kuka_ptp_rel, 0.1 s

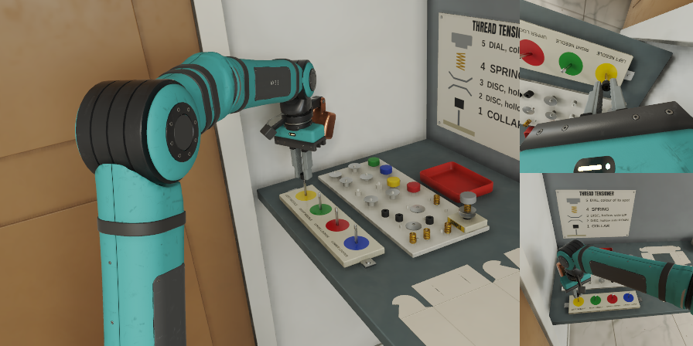R joints -49 14 92 0 74 18, 540 553 75, 0 0 -100, -52 86 0, 15. Camera 163 -444 600, 24 87 -43, 94 -32 -14

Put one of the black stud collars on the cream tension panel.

PTP_REL {A1 0.00, A2 0.04, A3 0.16, A4 0.00, A5 -0.20, A6 0.00}
GRIP(9.1)
